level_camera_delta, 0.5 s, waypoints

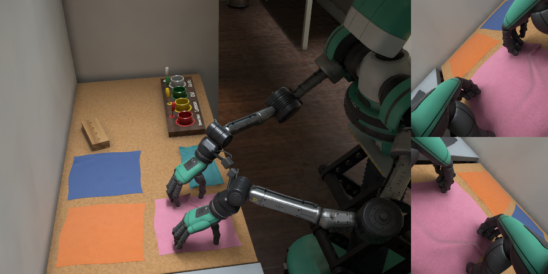R -64 948 1074, 0 100 0, -92 0 -38, 60, tips 15 9 124, 21 84 125, 4 84 125, -13 84 122, -27 84 111. L -33 949 906, -1 100 0, 100 1 -9, 79, tips 15 1 124, 21 -93 125, 4 -94 125, -12 -94 122, -28 -96 107. Base. Camera 1763, -1 56 83, 100 1 0

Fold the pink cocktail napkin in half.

R500506500500500499480t501506500i500492500m500494500r500490500l499504498 L500505499500500500477t500490501i500509500m500506500r500508500l500508502 B501500500
